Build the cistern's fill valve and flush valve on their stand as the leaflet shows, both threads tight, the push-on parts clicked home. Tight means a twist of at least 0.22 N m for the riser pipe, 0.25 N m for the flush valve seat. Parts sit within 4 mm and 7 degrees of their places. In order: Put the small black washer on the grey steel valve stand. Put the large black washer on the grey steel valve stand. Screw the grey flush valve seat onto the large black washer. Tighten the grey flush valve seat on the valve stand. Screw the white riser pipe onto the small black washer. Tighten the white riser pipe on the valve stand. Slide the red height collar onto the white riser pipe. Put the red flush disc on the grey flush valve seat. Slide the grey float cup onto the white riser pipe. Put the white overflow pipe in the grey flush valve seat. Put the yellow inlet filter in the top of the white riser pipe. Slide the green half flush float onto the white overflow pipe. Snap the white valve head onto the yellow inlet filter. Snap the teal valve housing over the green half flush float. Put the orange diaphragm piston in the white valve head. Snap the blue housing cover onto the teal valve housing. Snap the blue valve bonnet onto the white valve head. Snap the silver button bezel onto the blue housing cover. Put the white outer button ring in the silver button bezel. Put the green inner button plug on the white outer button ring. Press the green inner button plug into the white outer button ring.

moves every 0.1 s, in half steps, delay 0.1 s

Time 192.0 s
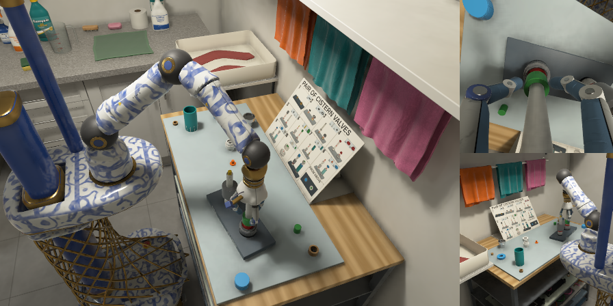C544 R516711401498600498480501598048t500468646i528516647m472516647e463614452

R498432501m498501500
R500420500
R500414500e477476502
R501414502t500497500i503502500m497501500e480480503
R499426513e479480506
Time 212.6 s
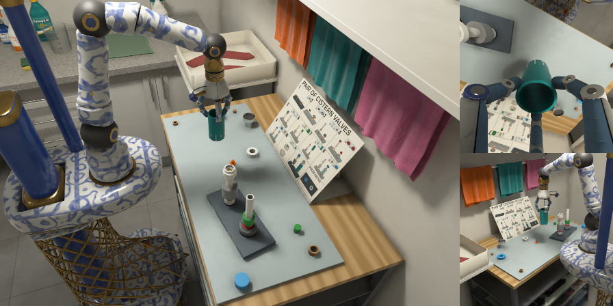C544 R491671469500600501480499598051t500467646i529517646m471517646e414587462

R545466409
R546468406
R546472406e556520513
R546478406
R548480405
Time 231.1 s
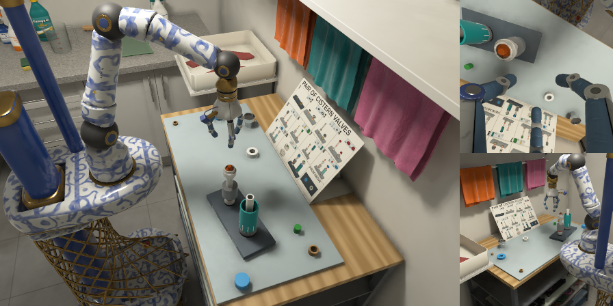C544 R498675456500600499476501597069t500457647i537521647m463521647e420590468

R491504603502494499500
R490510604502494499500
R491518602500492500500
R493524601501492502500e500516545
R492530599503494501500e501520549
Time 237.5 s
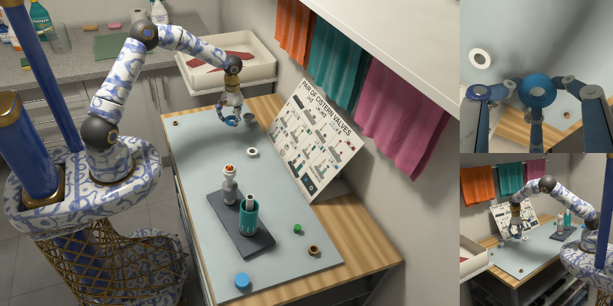C544 R505711516500600500462500593048t500469646i529517647m472516646e433613499

R525458406500506500500e511472462
R523460406498506501500
R522460404498506501500
R522462404498506501500
R520462403498506501500e513484465
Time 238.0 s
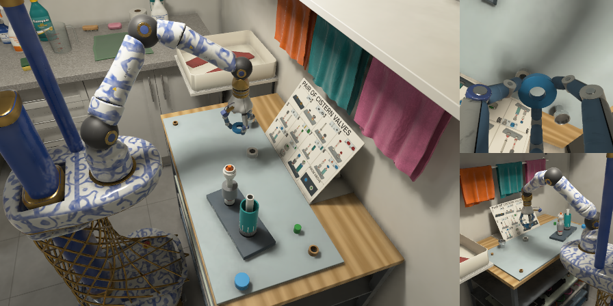C544 R511700489500600501467499595048t500469646i529517647m472516646e437606487

R520462403500506500500e513488465
R518464404500506500500e514488463
R514466401498506501500e516490462
R513468402498506501500e517492464
R513470402500506500500e518494463
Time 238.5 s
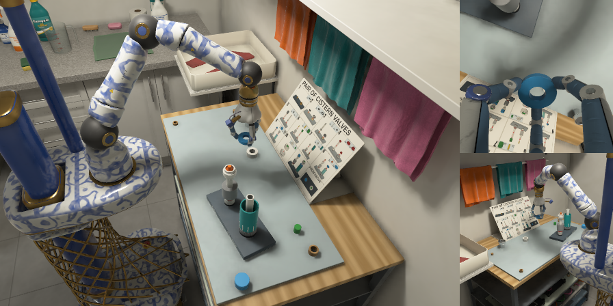C544 R516690462500600500473500596048t500469646i529517647m472516646e441602477

R512470400500506500500e520496463
R511474398m527487487e522500462
R509476398498504501500e524504461
R509480397498506501500e527506458
R509486397e531510457
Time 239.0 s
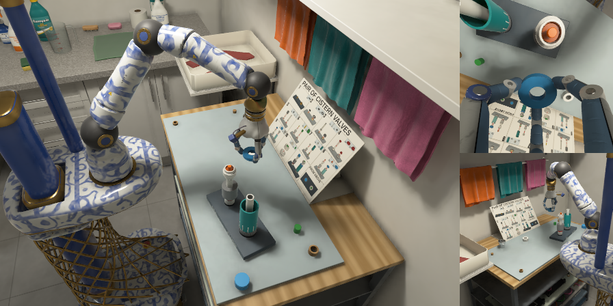C544 R519683434500600500478500597048t500469646i529517647m473517646e448603465

R510492400500502500500e533514456
R510494407e533518456
R509500426
R507502450499502498500
R504502471
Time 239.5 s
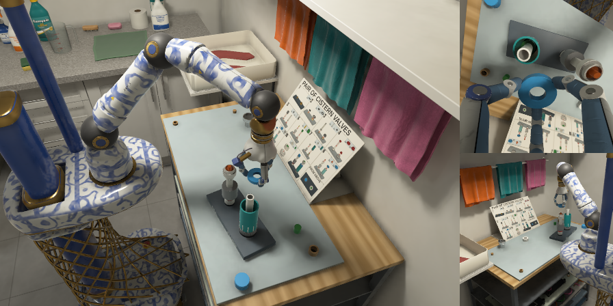C544 R522682410500600501479499598048t500469646i529517647m473517646e456607454

R504502482
hold
hold
hold
hold
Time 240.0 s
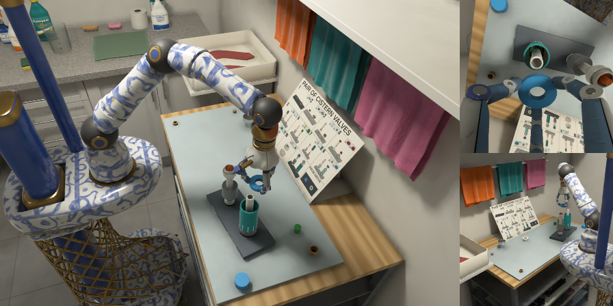C544 R522682407500600500480500598048t500469646i529517647m473517646e457608453

R490502489
R478504480
R474506476
R475510477
R483512483
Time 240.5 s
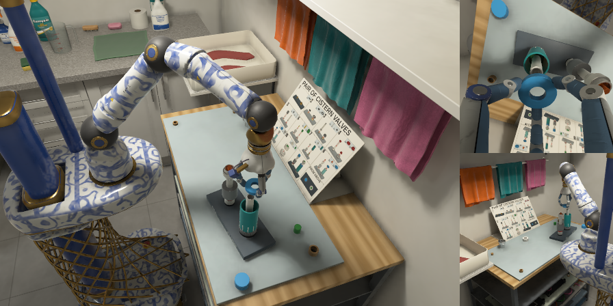C544 R518683402501600500480500598048t500469646i529517647m473517646e455606452

R490510489
R496512495
R498516501
R500516500e509508507
R500514500
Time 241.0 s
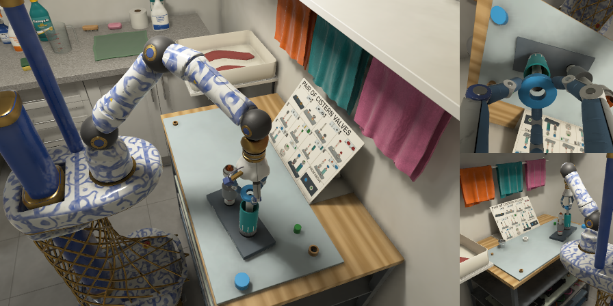C544 R516687401500600500480500598048t500469646i529517647m473517646e456606452

R500514500
R500512500
hold
hold
hold
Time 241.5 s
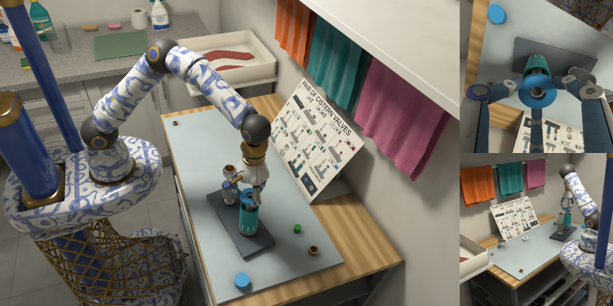C544 R516690400500600500480500598048t500469646i529517647m473517646e457607452

R500508500
R500516500
R500524500
R500530500
R500526500i471484486m527487488
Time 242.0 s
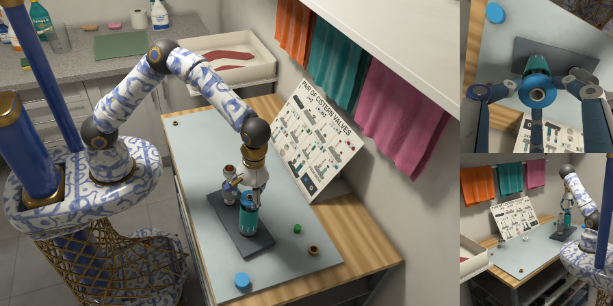C544 R516694401500600500480500598048t500469646i529517647m473517646e458608452

R500518500
R500512500
R500510500
hold
R500506500
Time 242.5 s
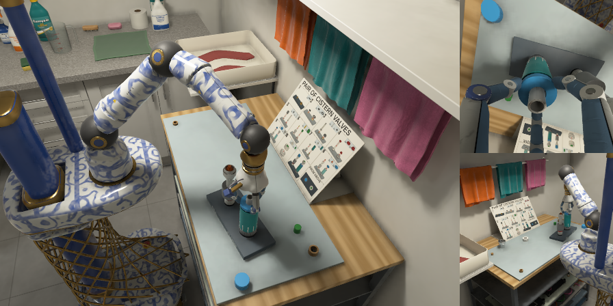C544 R516698400500600500480500598048t500469646i529517647m473517646e459609451

hold
hold
R500500500
R500494500
R502494499498500501500
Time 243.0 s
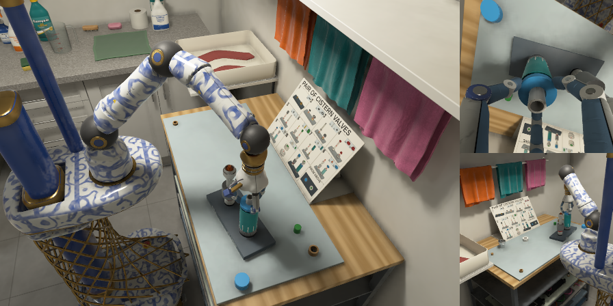C544 R516698400500600501480499598048t500469646i529517647m473517646e459609451

hold
R502500499
R499504498
R499506498
R500508500
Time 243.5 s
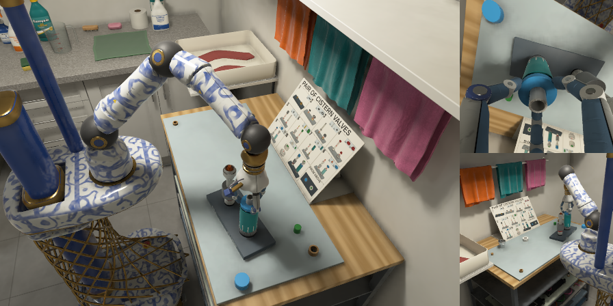C544 R516698400500600500480500598048t500469646i529517647m473517646e459609451

hold
hold
hold
R500506500t500530485i460478474m538481478
R500514500t500535481i455475467m543477471
R500520500i455474466m543477470
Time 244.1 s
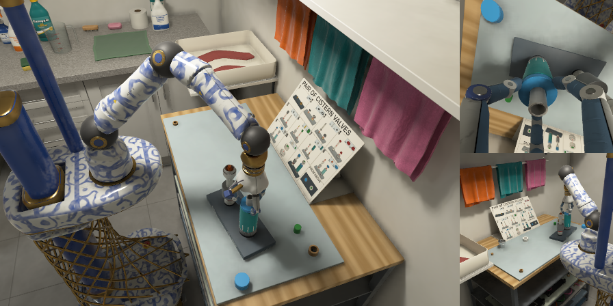C544 R516699400500600500480500598047t500470645i528517646m473517646e459610451

R500526500
R501530502i457474469m542474469
R503532501
hold
hold
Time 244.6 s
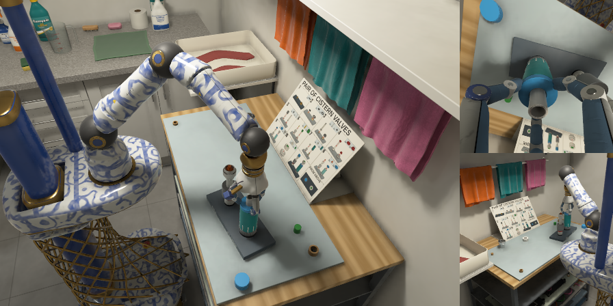C544 R516700400500600500480500598046t500470645i527517645m474515645e460610451

R503520501e505510509
R503508501e503506509
R503500501
R503496501
R503494501
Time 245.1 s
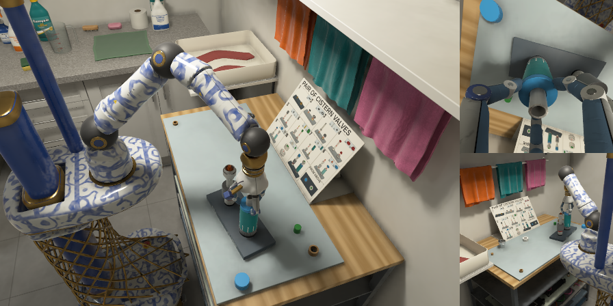C544 R516700400500600500480500598046t500470645i528518646m473514645e459610452

hold
hold
Rt500519493i475485489m525487489
Rt500501500i499500500m501500500
Rt500499500i500501500m500501500
Rt500499500i500501500m499500500
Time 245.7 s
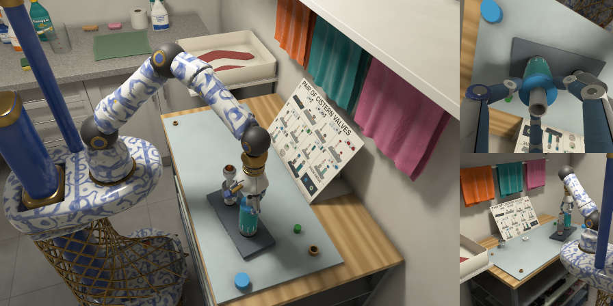C544 R516699400500600500480500598051t500468646i530519647m471515646e460610452

Rt500499499i500500499m499500499
Rt500498499i500501499m499501499
Rt500493500i504502500m495504500
Rt500493501i505502500m495504501
hold
Ri502500500m498502500
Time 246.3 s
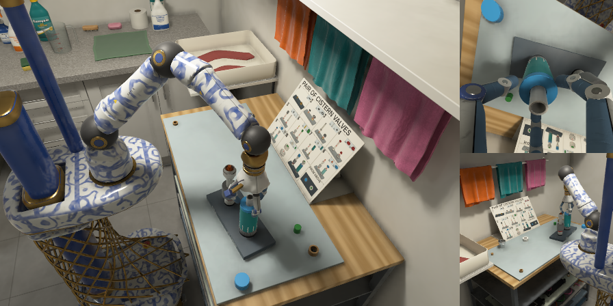C544 R516699400500600500480500598065t500460646i536521646m466519646e459610452

Ri500499500
Rt500499500m499501500
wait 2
R498478501t500497500i502501500m497502500
R500454500
R500442500
R499442498t500503500i498499500m503499500
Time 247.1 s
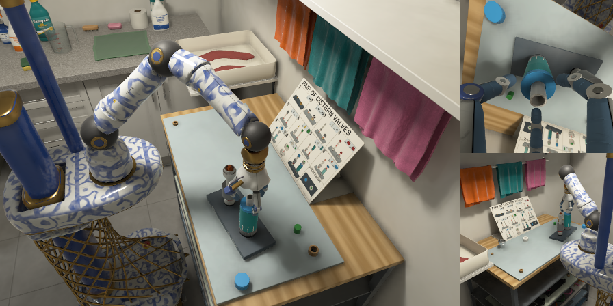C544 R516692400500600500480500598070t500457646i537521646m463521646e457607451

R498450484500504500500t500504500i496498500m504498500
R494464462500508500500t500504500e505502483
R488488434501516502500t500501500i499499500m501499500e517514470
R486512416501524502500t500510498i488493497m512493497e526524456
R486536411500530500500t500502500i499499500m502499500e529532453
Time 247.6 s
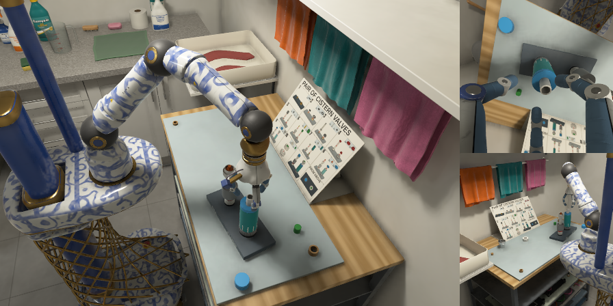C544 R515684390500600500489500599062t500461646i534519646m466520646e459609445

R487556419499532498500t500507499i492495498m508495498e530536455
R489572429499532498500t500497501i504502501m496502501e532542458
R490580438499534498500i503502501m497502501e533546462
R490586444500534500500
R490588450498532501500
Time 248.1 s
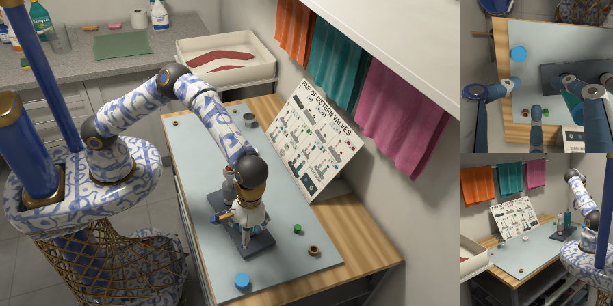C544 R512702369500600501520499598055t500464646i531518646m469518646e468621432

R492586456497526499500
R492580462499520498500
R496564472499514498500e518542479
R497544482e513530489
R498528490
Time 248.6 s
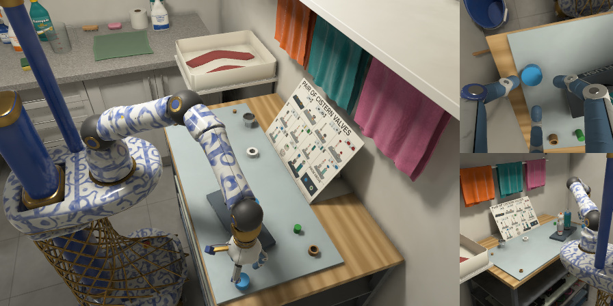C544 R510723359500600501539499592057t500463646i532518646m469518646e473633425

R498516494
R499506498
R500502500
R500500500
hold
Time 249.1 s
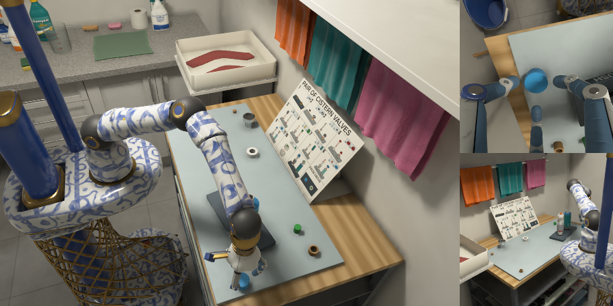C544 R510726358500600500539500592057t500463646i532518646m469518646e473634424

R500502500
R500516500
R502530499
R502534499
R499530498
R499522498
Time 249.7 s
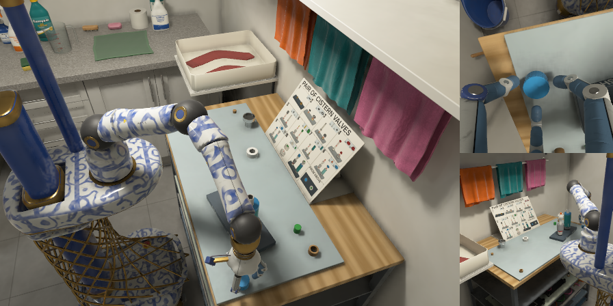C544 R510732358500600500539500592057t500463646i532518646m469518646e474638422

R500514500
R501506502
hold
R500500500t500502500i498499500m502499500
Rt500504500i496498500m504498500
Rt500504500
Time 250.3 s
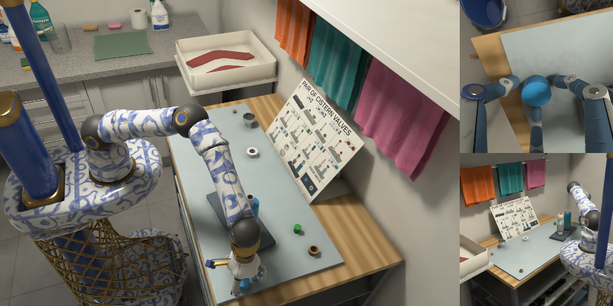C544 R510735357500600500539500592055t500464646i531518646m469518646e474639422

Rt500504500i496498500m504498500
Rt500504500i496498500m504498500
Rt500504500i496498500m504498500
Rt500504500i496498500m503497500
Rt500504500i496498500m504497500
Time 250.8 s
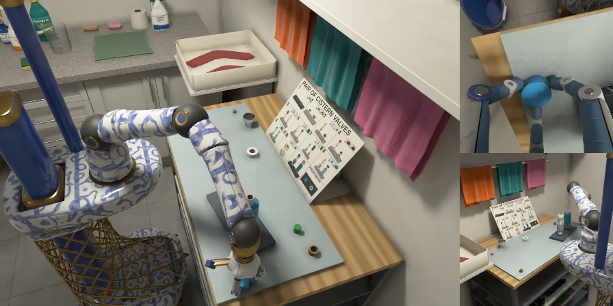C544 R510735357500600500539500592043t500471646i525515646m475515646e474639422

Rt500503499i496497499m504497499
Rt500511496i486491494m515492494
Rt500519492i477486487m524487487
Rt500521490i474485485m526485485
Rt500520491i475486486m525486486
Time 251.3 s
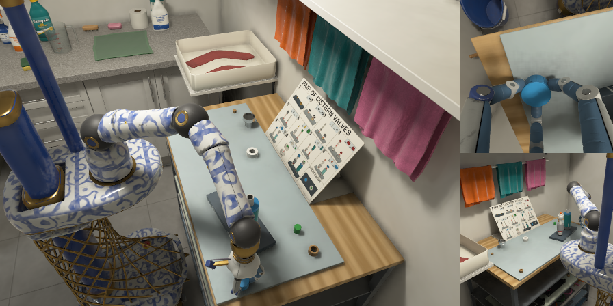C544 R510735357500600500539500592038t500473646i523513646m477513646e474639422

hold
Ri476485487
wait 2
R499484503
R496466508
R491444521
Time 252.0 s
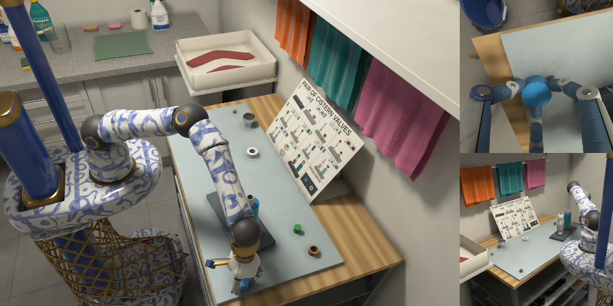C544 R510733358500600500539500592037t500473646i523514646m477513646e474636423

R485428533e486448542
R481416546e480440554
R482410554
R483408558
R484408559
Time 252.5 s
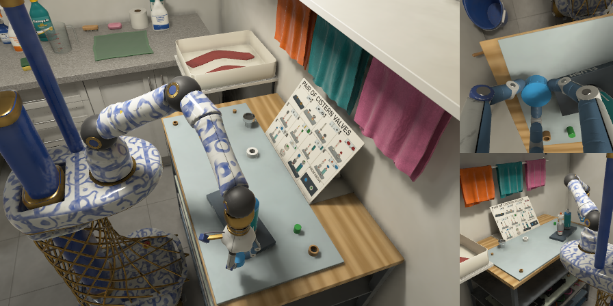C544 R505711369501600500539500592037t500473646i523514646m477513646e466618437

R486412565m526487486e460446558
R489414568
R493418573
R494422577501502502500
R501428583e453464552
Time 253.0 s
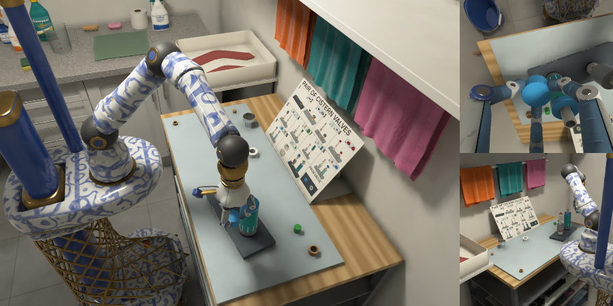C544 R502688388501600500539500592037t500474646i523514646m477514646e453604452

R507438589501500502500e457472550
R515452597e460480547
R518466600e465488545
R522486601e475496543
R527504597e486502542
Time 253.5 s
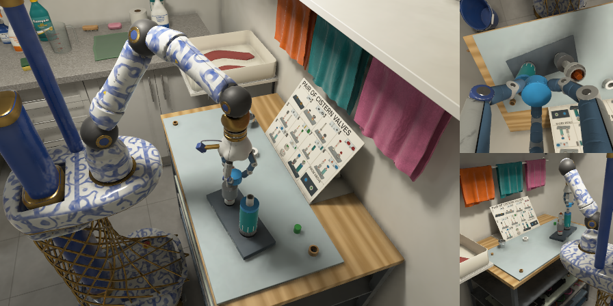C544 R505675414500600499540501592037t500474646i523514646m477514646e442599465

R520514576e493506533
R511516552
R505512530
R503506518
R501502508
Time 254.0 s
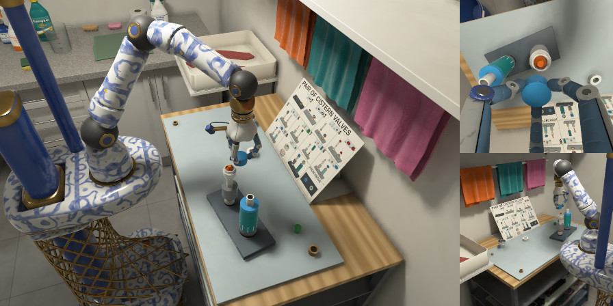C544 R509678429499600500540500592037t500474646i523514646m477514646e441600471

hold
R500500500
hold
R497500499
R487502499
R473504497
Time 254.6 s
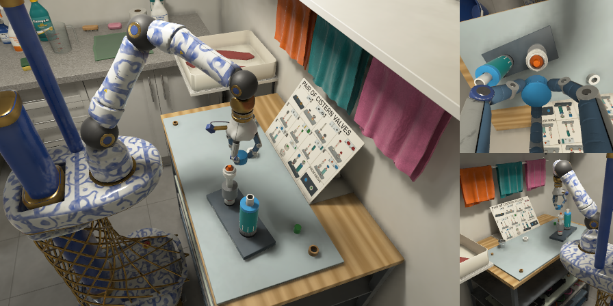C544 R508678430499600500540500592037t500474646i523514646m477514646e440599471

R466508495
R466510495
R476512498
R485512499
R496514500e503504508
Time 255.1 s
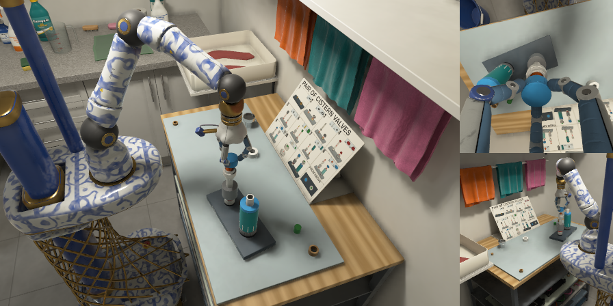C544 R501681429500600500540500592037t500474646i523514646m477514646e434596470

R500518500e507506508
R500518500e507506506
R499516498
R499516498
R500514500
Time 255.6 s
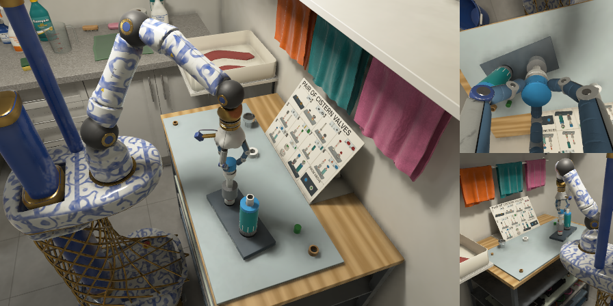C544 R500686429499600500540500592037t500474646i523514646m477514646e436598472

hold
hold
hold
R500506500t500528485i466479476m536481475
R500512500t500533481i461476469m541478468
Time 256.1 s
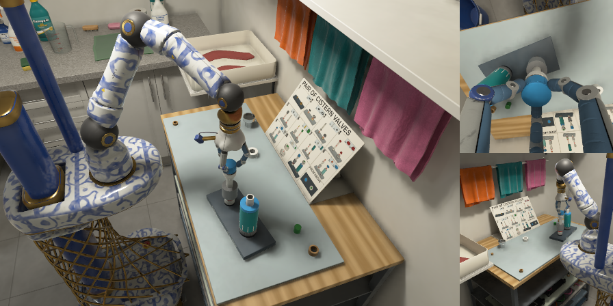C544 R500688429500600500540500592037t500474645i523513645m477514646e437598472

R500514500t500533480i460476468m541478467
R500516500m540478468
R500522500500500500500t500532481
R500526500
R499528503i460477469m539476469
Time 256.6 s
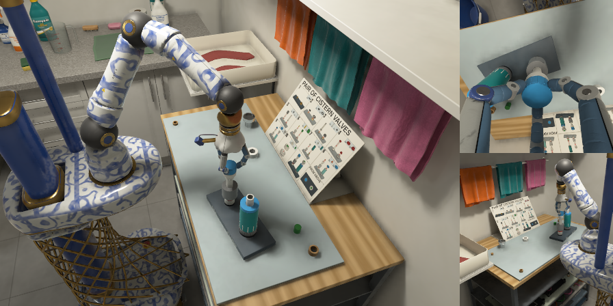C544 R500689429500600500540500592036t500475644i523513645m478514645e438598472

R499530503
hold
hold
R500518500
R500506500
R500500500
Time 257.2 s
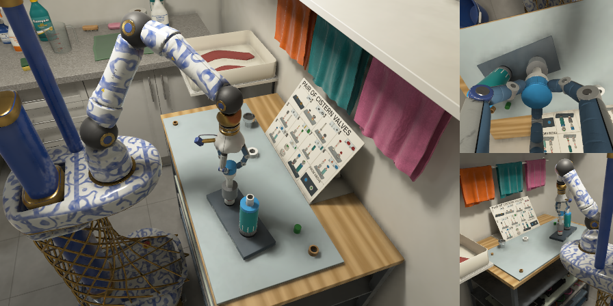C544 R500689429500600500539500592036t500475644i522514644m478514644e437598471

R498496501
hold
hold
Rt500526487i468481479m532481479
Rt500509497i488493495m512493495
Rt500499500i500500501m500500501
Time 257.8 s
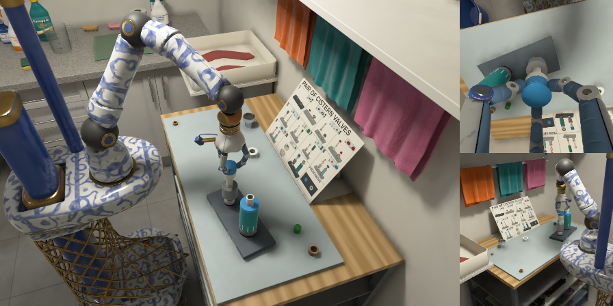C544 R500689429500600500540500592037t500474645i523514645m477514645e437598471

R500498500t500499500i501500500m500501500
Rt500499500i501500500m500501500
Rt500499499i501500499m499501499
hold
Rt500499499i501500499
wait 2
Rt500501500
Rt500499501i502501501m498501501
Rt500497502m497501501
R500496500t500494502i505503502m495502501
R500476500e492496503
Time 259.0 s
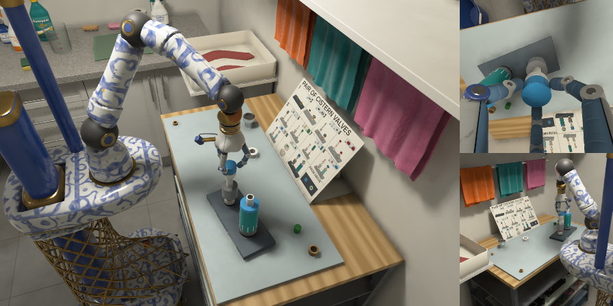C544 R500688429500600500540500592047t500468646i527516645m473516646e437597471

R500456504t500496501i504502501m497502501e486492503
R503450518t500492500i507504500m493504500
R508454538
R514468567t500495500m495503500
R519484591e485506533
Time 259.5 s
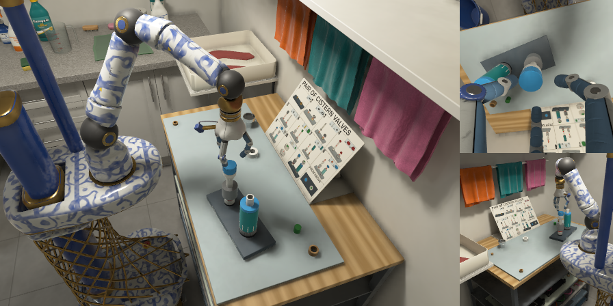C544 R501677435500600500540500592066t500458646i536520647m465521646e431595474

R520500601e489514540
R519512604e494518541
R519520602e498520541
R520524601e503522542
R520528599e505526541
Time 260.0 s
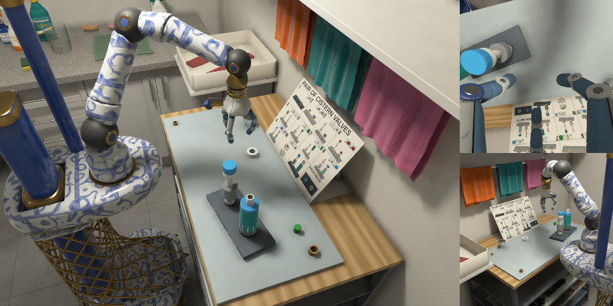C544 R507679463499600499540501592069t500458647i537521646m464521647e430601485

R519530597e505530541
R519534597e506532540
R518536596501500497500e508536540
R518538596e509538537
R518540594e513542536
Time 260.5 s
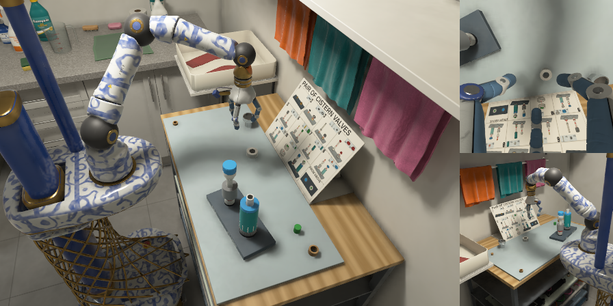C544 R512688490500600499540501592069t500458647i537521646m463521647e433611497

R519544591e517544534
R519546591e519548534
R519548591e520552531
R519550591e523554528
R518552589e524558525
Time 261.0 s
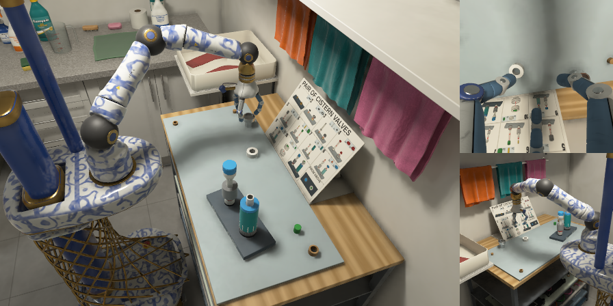C544 R517701516499600499540501592069t500458647i537521646m463521647e439625506

R517554587e527564522
R518556583
R515554575
R513542557
R510530539
